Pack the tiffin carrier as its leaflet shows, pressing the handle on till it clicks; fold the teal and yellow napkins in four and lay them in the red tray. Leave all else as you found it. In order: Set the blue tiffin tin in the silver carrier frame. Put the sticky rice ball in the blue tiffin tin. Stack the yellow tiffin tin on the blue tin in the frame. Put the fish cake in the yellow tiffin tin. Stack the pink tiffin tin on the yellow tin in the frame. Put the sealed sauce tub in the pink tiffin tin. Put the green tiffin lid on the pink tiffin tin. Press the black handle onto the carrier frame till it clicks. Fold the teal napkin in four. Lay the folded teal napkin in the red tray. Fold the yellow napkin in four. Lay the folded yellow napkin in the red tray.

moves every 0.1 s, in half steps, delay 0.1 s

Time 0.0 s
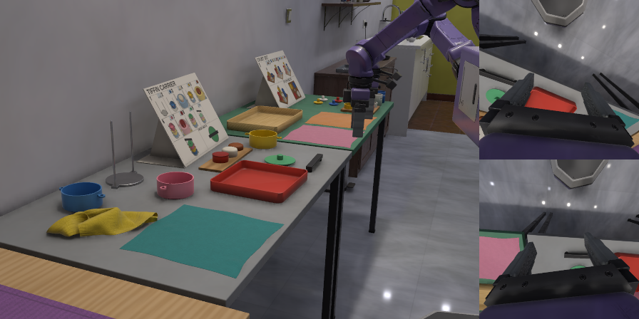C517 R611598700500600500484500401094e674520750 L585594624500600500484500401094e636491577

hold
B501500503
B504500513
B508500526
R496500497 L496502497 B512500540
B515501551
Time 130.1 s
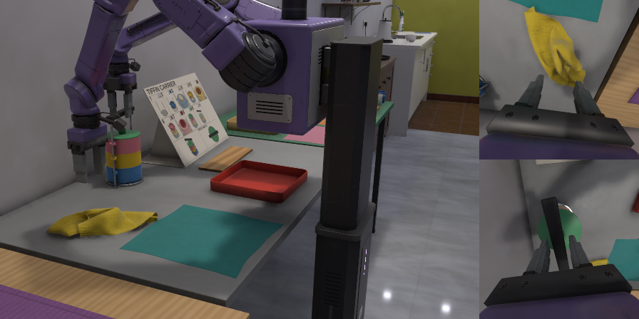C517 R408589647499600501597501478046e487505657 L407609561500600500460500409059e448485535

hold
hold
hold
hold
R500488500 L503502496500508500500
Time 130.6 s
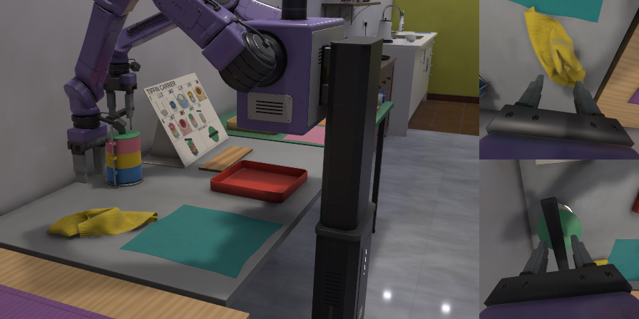C517 R408589647500600501598500478046e487505657 L407609561500600500460500409059e448485535

R500474500498500500500 L505504493500516500500
R500458500 L509508487500526500500
R507452497 L511510484500534500500
R526456491 L514512480500540500500
R548468483 L514512480500542500497
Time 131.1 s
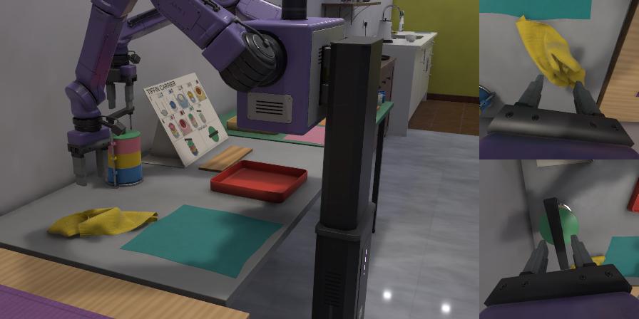C517 R409582646500600500598500478046e488502657 L409610558500600500444500417059e447485533

R570482477 L514512480500540500500
R584492475 L514512480500540500500
R589498472 L514512480500540500500
R589504470500500498500 L514512480500542500500
R582512463 L512512480500540500500
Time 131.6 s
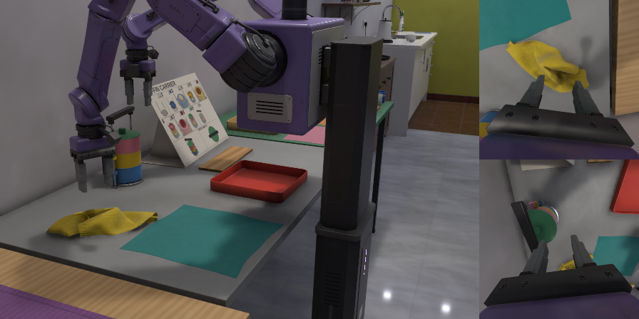C517 R426579641499600500597501478046e498488660 L412613554501600500420501439056e446486527

R576524455500502498500 L512512482500540502500
R561540447498504498500 L512512482500540502500
R546552442498508498500 L514512482500540500497
R530562439498508498500 L512512480500540500500
R518566438500508500503e469520461 L512514480500540500500
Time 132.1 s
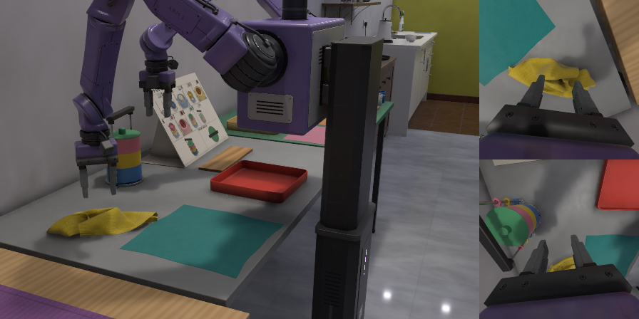C517 R440587630500600500597500475046e503481656 L415616550500600500405500468053e445487523

R512568437500508500500 L512514480500540500500
R512568437500508500500 L512512480500540500500
R512568439500508500500 L514512480500540500500
R512568439498508500500 L514512480500542500500
R512568439498510500500 L514512482500542500497
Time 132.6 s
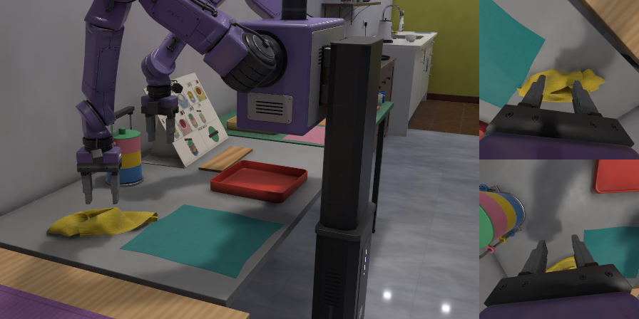C517 R444602616501600500595500469049e495486646 L418619545500600500400500500053e444489518

R512568439498510500500e466544463 L512512482500540500500
R512568439500508500500e466552473 L512512482500540500500e497510475
R512566439500508502500e467556483 L514512482500538500500e497510475
R510556449500506502500e474550487 L511510484500534500500e498508479
R508542461500506502500e481540492 L509508487500524500500e498506487
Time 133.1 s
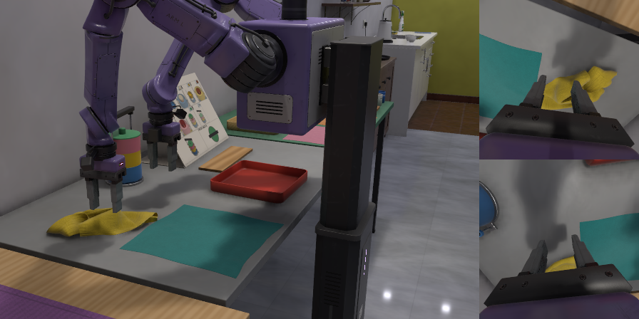C517 R446618602501600500592499462049e487497637 L420622541500600500405500532050e443491512

R504522478e491524496 L505504493500514500500e499504494
Re496510499 Le500502498
hold
R502500500
hold
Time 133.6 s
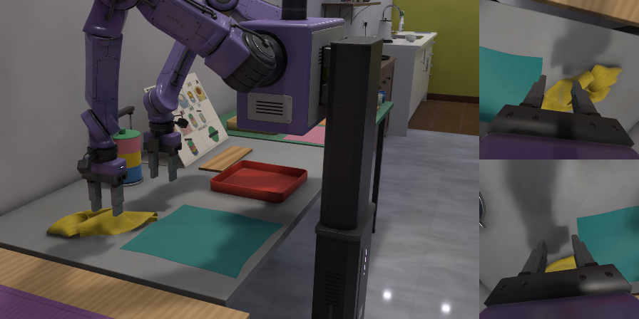C517 R447622598500600500592500460049e485503636 L421623540500600501408500540050e443492511

hold
Re497506514
Re495514527
R500500502
hold
hold
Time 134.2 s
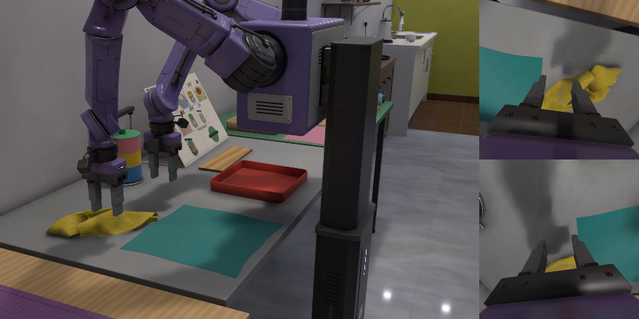C517 R447622598500600500592500460049e484504640 L421623540500600501408500540050e443492511

hold
B499500500
B491500500
B478500500
R504498499500500500500 B463500500
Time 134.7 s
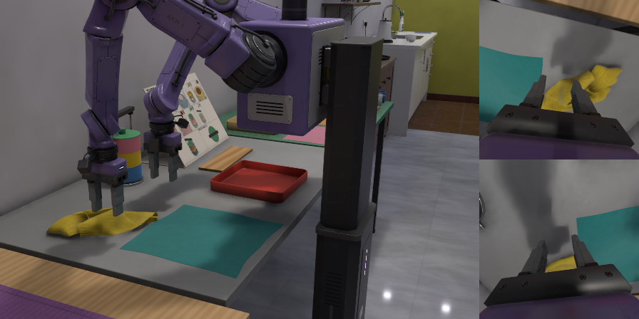C517 R447622597500600499592499460049e485504639 L422623539500600500408500540050e445492510

L509494496500500502500 B452500501
B443500501
B439500501
B438500500
B442500500
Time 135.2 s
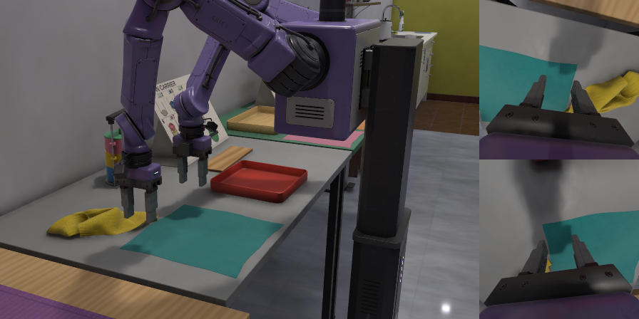C517 R471622587500600499592499460049e508504629 L446622529500600500408500540050e468492500

B450500500
B462500500
B476500500
hold
hold
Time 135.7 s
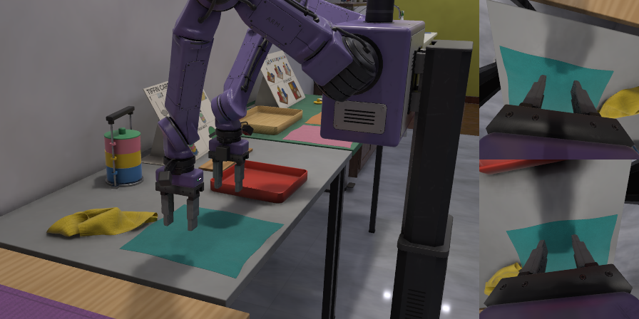C517 R493622577500600500592500460049e530504620 L468622519499600500408499540050e489492491

hold
hold
hold
R504498499 L504498499
R502508500 L502508500
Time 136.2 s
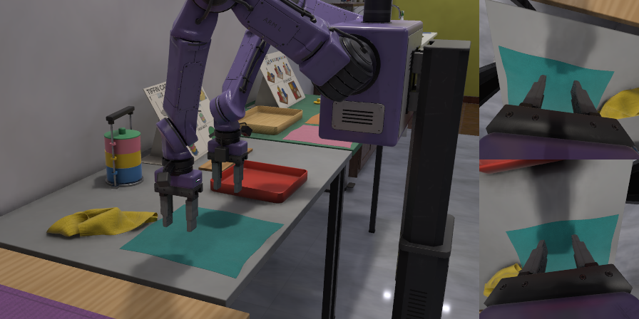C517 R492622578500600499592499460049e530504620 L467623520500600500408500540050e489492491

R498520502e493518505 L498520500
R500534500e488534510 L500532500
R500542498e487542516 L502540498
R502546498e486548511 L502544498
R502546500e488548512 L502546498
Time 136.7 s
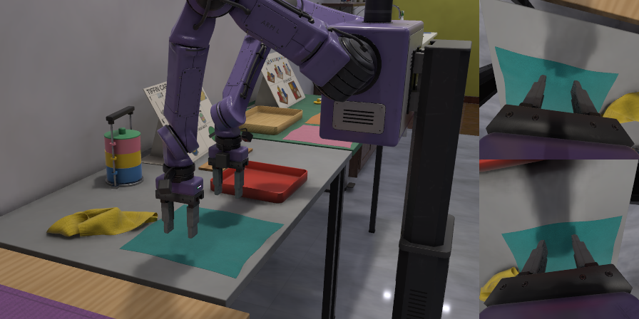C517 R493627578501600499592499460049e528510621 L467628519500600500408500540050e487495494

R502548500502500502500e490548512 L502548500
R500548498e490552510 L502546500
R500540498e492548511 L502538498
R500530500e496536511 L502528498
R502516500 L502516498
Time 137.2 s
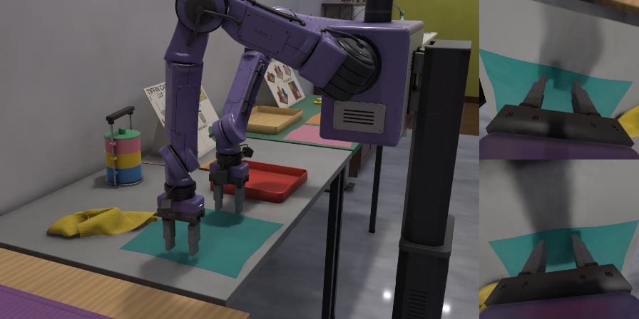C517 R493638578500600500592500460049e525521624 L468638519500600500408500540050e482502501

L500506500
hold
hold
R500500500 L500500500
R500504500 L500502500
L500504500
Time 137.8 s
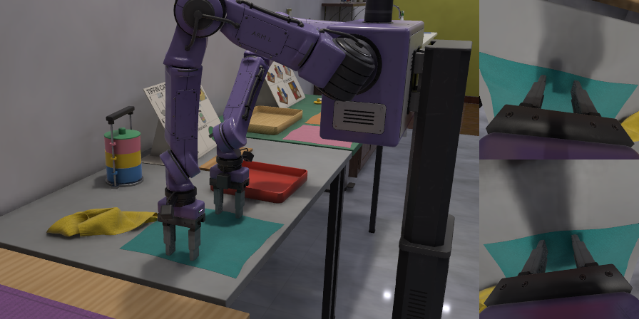C517 R493640578500600500592501460049e525523625 L468640519500600500408500540050e481504502

R500506500 L500506500
R500506500
R502506500 L502504500
R502506500 L502504500
hold
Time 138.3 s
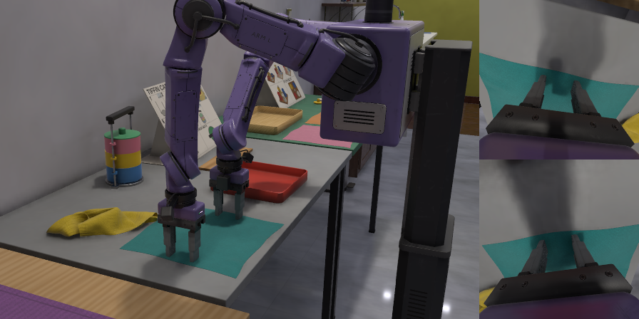C517 R493641578499600500592501460049e525524625 L468641519500600500408500540050e481505503

R500506500500500500495 L500504500500500500493
hold
hold
hold
R500504500500500500495 L498504500500500500496
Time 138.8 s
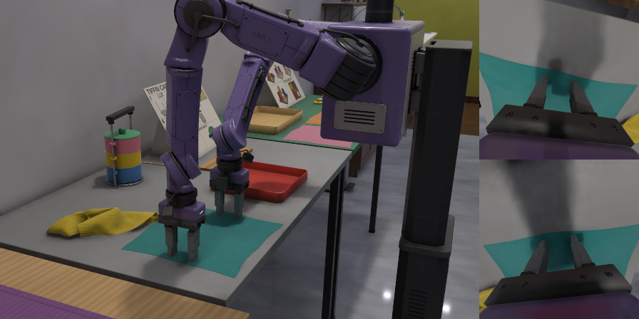C517 R493641577500600500592500460044e525524625 L468641519500600500408500540043e481505504

hold
hold
hold
R500506500500500500494 L498504500502500500494
hold
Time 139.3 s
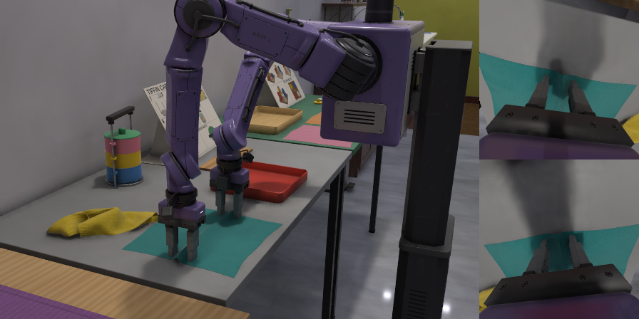C517 R493641577500600500592500460033e525524625 L468641519500600500408500540034e481505504

hold
hold
R498504502500500500496 L498504500500500500495
hold
hold
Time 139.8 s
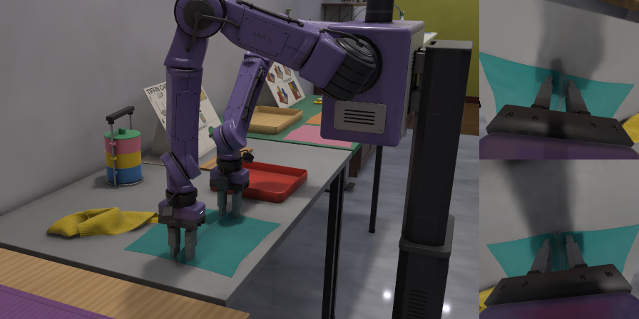C517 R493641577500600500592500460029e525524625 L468641519500600500408500540029e481505503

R500506500
R500506500500500500494 L498506500500500500495
hold
L498504502
hold
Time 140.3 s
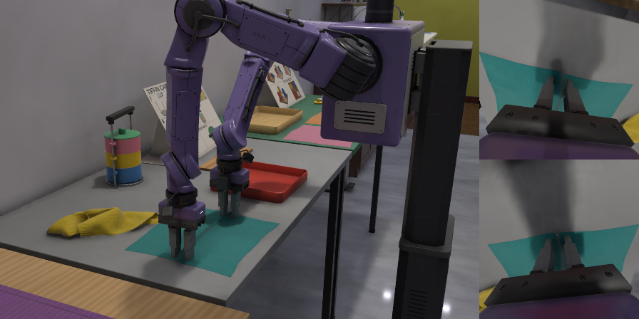C517 R493641577500600500592500460023e525524625 L468641519500600500408500540024e481505504

R500504502500500500496 L498504500502500500495
hold
L500504500
R498506500
R498506500500500500494 L500506500500500500495
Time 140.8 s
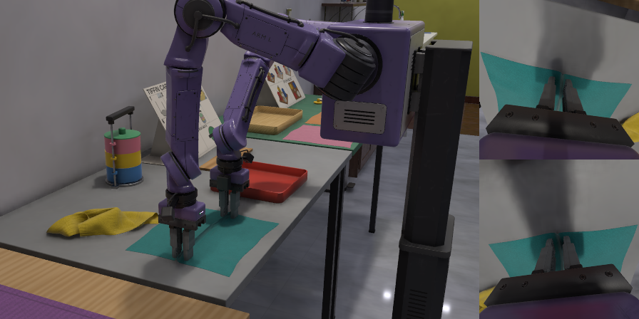C517 R493641577500600500592500460019e525524625 L468641519499600500408499540019e481505504

hold
L498504500
R500504500
R500504500500500500493 L498504500500500500493
R500506500
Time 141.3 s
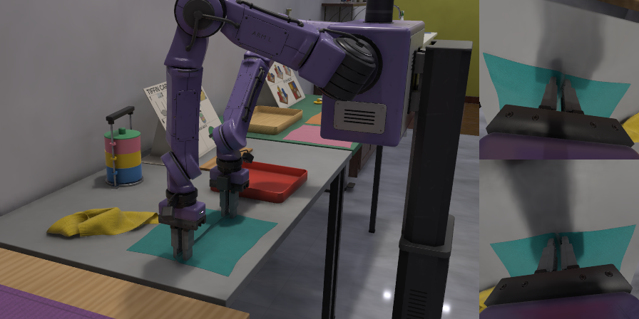C517 R493641577500600500592500460004e525524625 L468641519499600500408499540005e481505504

R500506502500500500504 L500506500500500500503
hold
R500504500500500500495 L500504500500500498495
hold
R500506500
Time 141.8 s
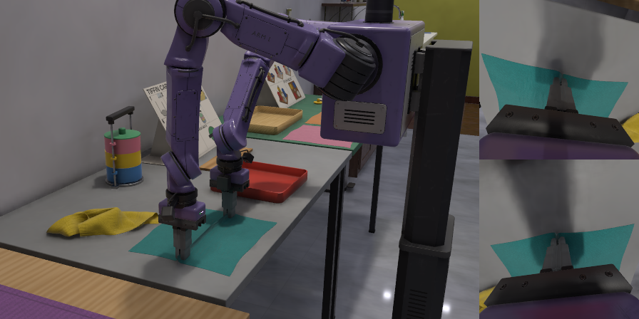C517 R493641577500600500592500460002e525524624 L468641519500600500408500540002e481505504

hold
hold
L498506500
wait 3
Re501522525
Re504552554
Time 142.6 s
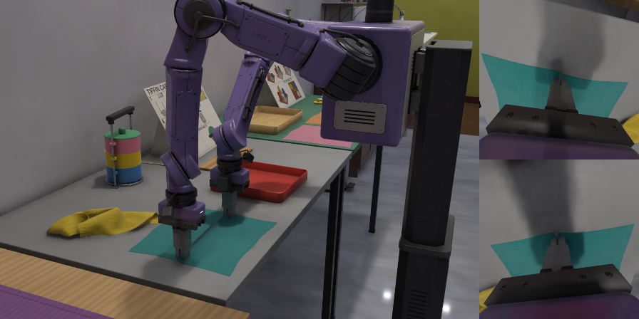C517 R493641577499600500592501460002e525524624 L468641519500600500408500540002e481505503

Re510572567
Re515580568
Re521584561
Re526588554
Re531594543
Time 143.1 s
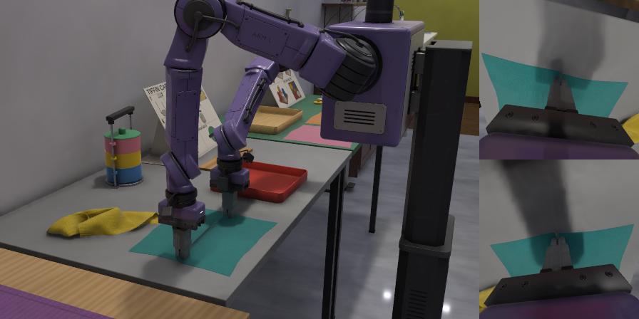C517 R493641577500600500592500460002e527538637 L468641519500600500408500540002e481505503

Re536600533
Re542600526
Re544598515
R498498502e535570509 L500498500
R498488502e515528505 L500488500
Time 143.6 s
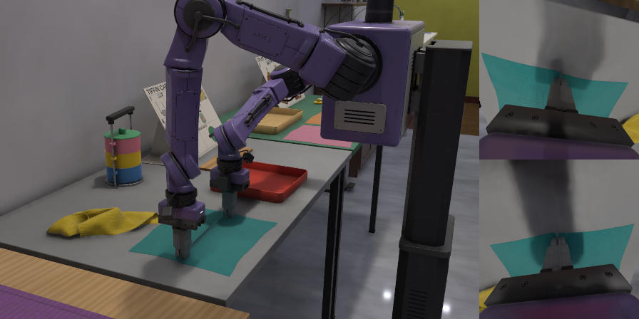C517 R493641577500600500592500460002e535559645 L468641519500600500408500540002e481505503

R498470502 L498470500
R500450500500500500500 L500452500
R500440500 L500440500
R500436500e492468511 L500438500
R500438500e492470509 L498438502
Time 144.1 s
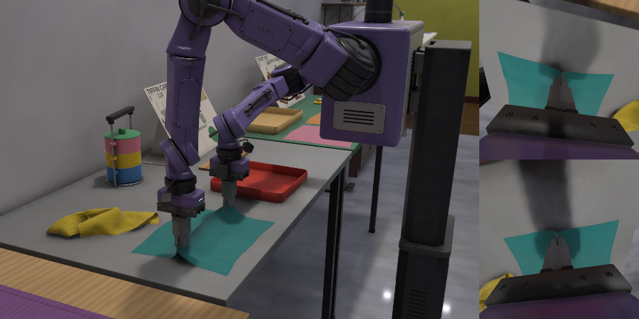C517 R493632577499600500592501460002e536559647 L468632519500600500408500540002e484499498

R498438500e492470509 L498440502
R500438500500502498500e492466509 L498440502500502500500
R502438498500504498500e493466507 L496438501500504500500
R505438497500506498500e493464507 L494438501500506500500
R507440495500506500500e493462507 L493440503500506500500
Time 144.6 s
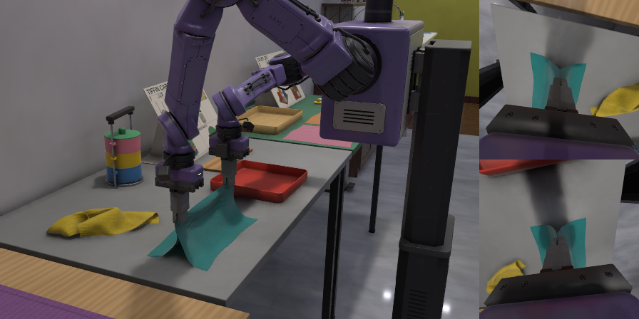C517 R493618577500600500591500459002e535551649 L467618519500600500409500541002e491490489

R512442492500512500500e493462505 L489442504500512500500
R516444489500518500500e493462503 L480442508500518500500
R523452484500526498500e492462498 L473450513500526500500
R531460477500532498500e493466497 L468462516500532500500
R534474472500538500500e490470488 L466474520500538500500
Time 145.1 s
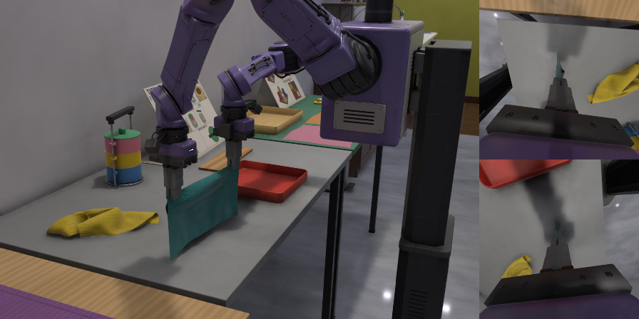C517 R496605575500600500585500447002e533543650 L463605521500600501415499553002e498485481

R535484468500540500500e490476486 L465484522500540500500
R533492468500540500500e489478482 L468490527500540500500
R531494467500540498500e488482477 L472494529500538500500
R527494464500538500500 L474496532500538500500
R526496462498538500500 L476496532500540500500
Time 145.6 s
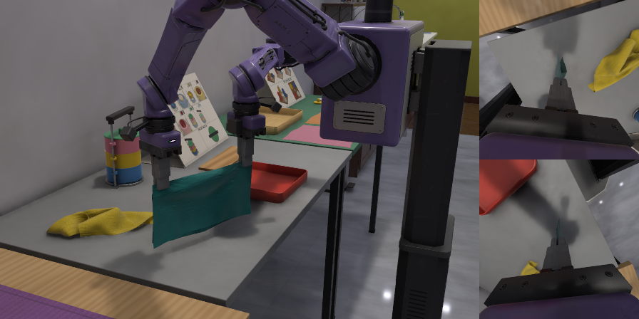C517 R504602568500600500564500423002e531537647 L456602527500600500436500576002e495489479

R524496462498538500500 L477498534500540500500
R522498461498540500500e489484471 L479498537500540500500
R520498461500540500500e488486467 L482498539500538500500
R518500459500540500500e488488465 L484498540502538500500
R514500458500540500500e489490463 L486500540502538502500
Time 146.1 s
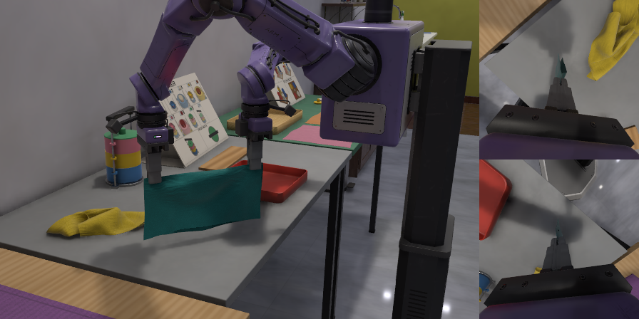C517 R509601559500600500537500407002e528533640 L451601535501600500462501593002e491494482

R512500458500538500500 L490500541502540502500
R510500457500538500500 L492500541500540500500
R506500458500538500500 L496500544500540500500
R504500458500540500500e493500462 L498500544500540500500
R502500458498540500500e493508460 L500502543502538500500
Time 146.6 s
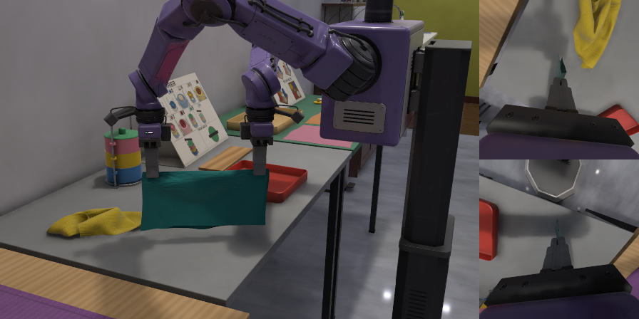C517 R511601548500600500504500400002e525529629 L448601545500600500496500600002e486498488

R500502455498540500500e495502460 L504502544502538500500
R496500456500538500500e496494456 L506500542500538500500
R492502458500538500500e497492453 L508500542500540500500
R490500457500538500500e498492455 L510498543500540500500
R491502464500536502500e500492459 L511502537502536500500
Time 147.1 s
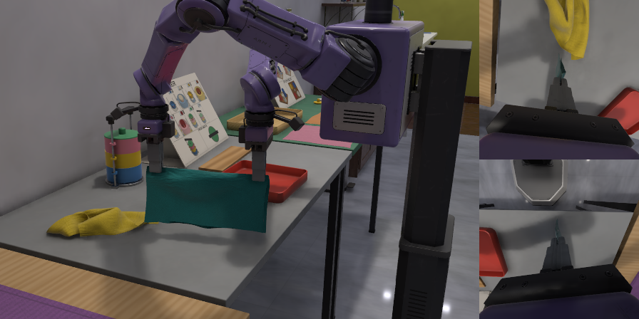C517 R511601539501600500476500403002e525529621 L449601554501600500524500597002e484500493

R492500470500528502500e500498467 L511502529502528500500
R496500481498518502500e500498480 L509500518502518500500
R498498491498508500500e500502492
Re500500500
L500500502
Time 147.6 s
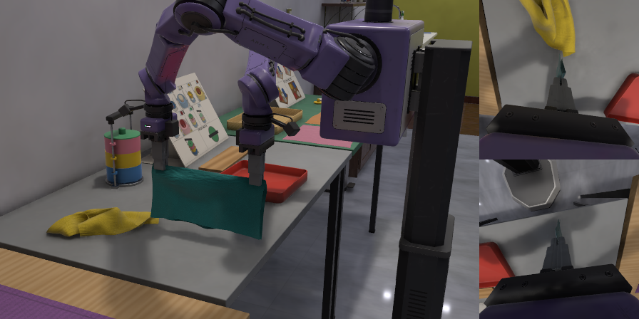C517 R509602534500600500460500408002e525528615 L451602559500600501540499592002e483502495

R500500500500500500500
hold
hold
hold
hold
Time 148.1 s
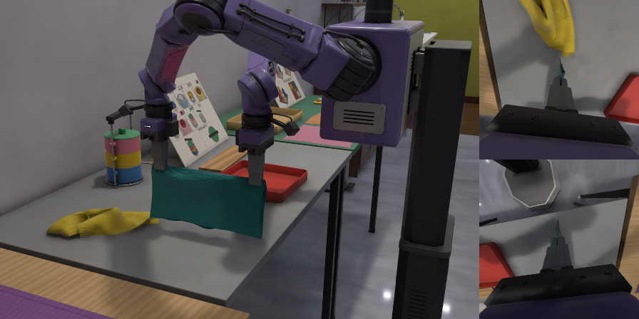C517 R509602534500600500460500408002e525528614 L451602559500600501540499592002e483502495

hold
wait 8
Le498504498
Le491524482
Le486548467
Le484564458
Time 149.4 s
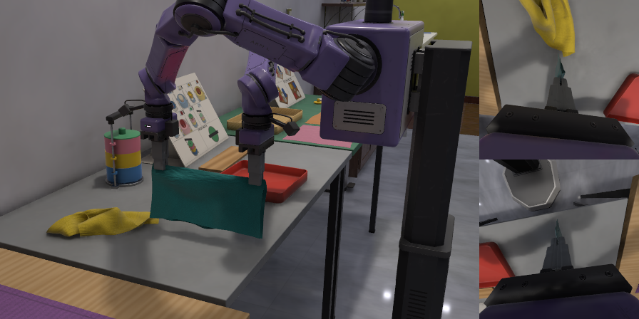C517 R509602534500600500460500408002e525528614 L451601559501600501540499592002e482503494

Le488568457
Le489572463
Le492572468
Le495568473
Le498570477
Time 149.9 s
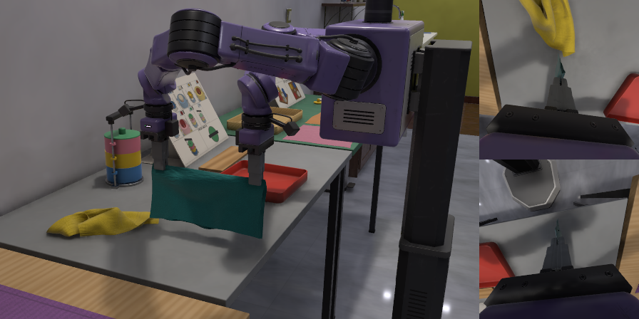C517 R509602534500600500460500408002e525528614 L451601559501600501540499592002e479521484

Le499568482
Re500498500 Le500568488
R505506507 L503506507498500502500
R509516516498500502500 L508516514495500503500
R513526529495500503500e499500518 L513524527493500505500e492514533
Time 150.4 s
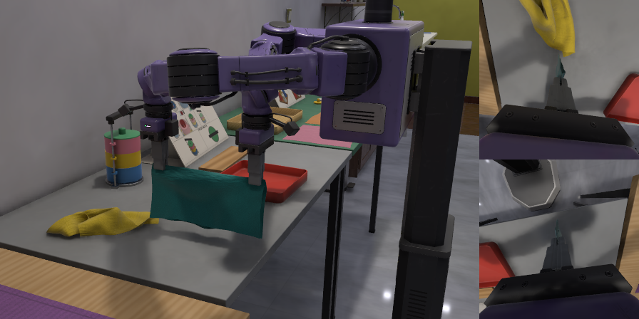C517 R509602534500600500460500408002e525528615 L451602559501600500540500592002e479533482

R517532538493500503500e501516547 L517532538491500504500e489518545
R518538542491500504500e501526557 L518538542491500504500
R520538543487502504500 L518540542489500506500
R519540540487500506500 L518540542486502508500
R521540541485500505500 L518540542484502507500
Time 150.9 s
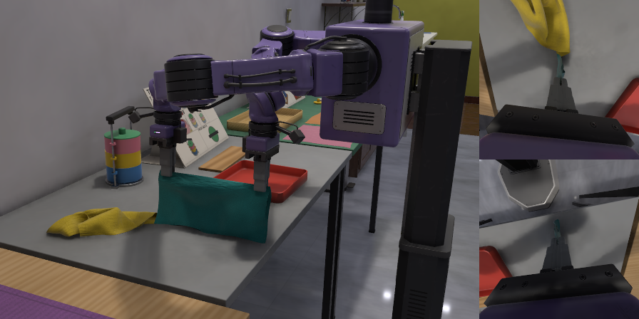C517 R513610543497600493460492409002e525532628 L455610568497600492540509591002e476536495

R521538541484500507500e515530568 L520538543484500507500
R519538540482500507500 L519536540484500509500
R519538540482500507500 L519538540484500509500
R519538540482500507500 L519536540484500509500e507522579
R519538540482500507500 L519538540482500509500
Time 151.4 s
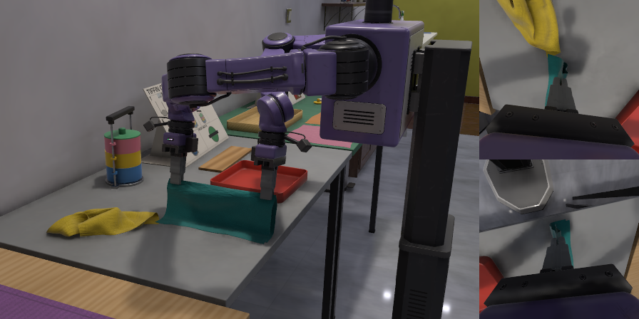C517 R517618551492598481461479410002e528538641 L459618576491598480539521589002e476538508

R519538540482500509500 L519536540482500509500
R519538540482500509500e544540569 L519538540482500509500
R521538541482500509500e550542569 L519536540484500509500
R519536540482500507500e556542568 L518536542484502509500
R518536542482500507500e561538565 L517536540482502509500
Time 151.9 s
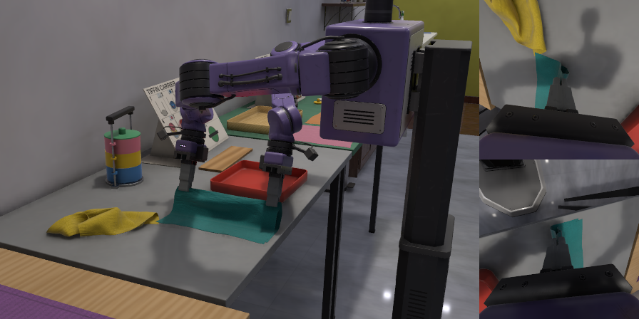C517 R521627560486593467463464414002e537546656 L463627586485593467537536585002e480544527

R518536542482500509500e564532561 L518536542482500509500
R520534543482500509500 L518534542482500509500
R520530543482500509500 L520530545484500509500
R522526545482500507500 L520526547484502509500
R519520540484500507500 L518520542486500508500
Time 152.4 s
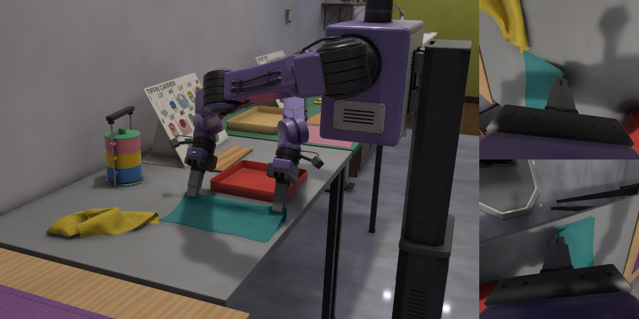C517 R526635571480586453466449421002e555554673 L467636596479586452534552578002e496553550

R516514532487500504500 L514512533489500506500
R509506518493500503500 L509504518
hold
hold
hold
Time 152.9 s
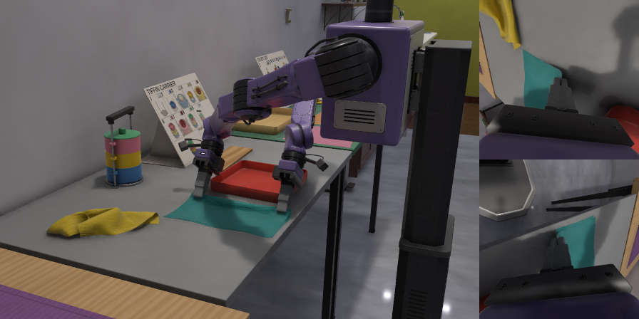C517 R528638577477582448467443425002e561554677 L470638602477582447533558575002e507557559

R500500500
hold
R502500500500500500522 L500500500500500500522
hold
hold
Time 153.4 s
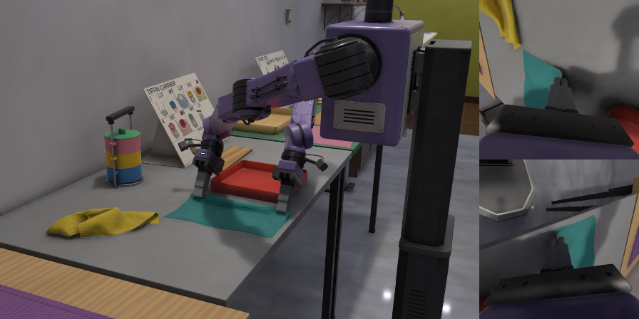C517 R528638577477582448467443425014e561554677 L470638602477582447533558575008e506557559

L500500500
hold
hold
hold
R500498502 L500498500
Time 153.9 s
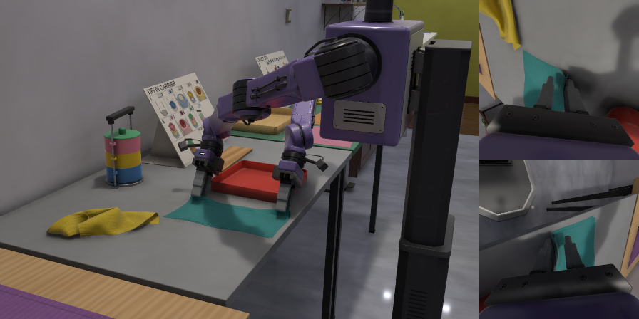C517 R528638577477582448467443425024e561554677 L470638602477582447533558575024e507557559

R501490506505500497500 L503490507507500497500
R503478515513500494503 L506480511514500492503
R502466519522494492500 L505468505522494490500
R502460523529488489507 L503460494529488487507e412456426
R500460522533482488500 L498456477531480488500
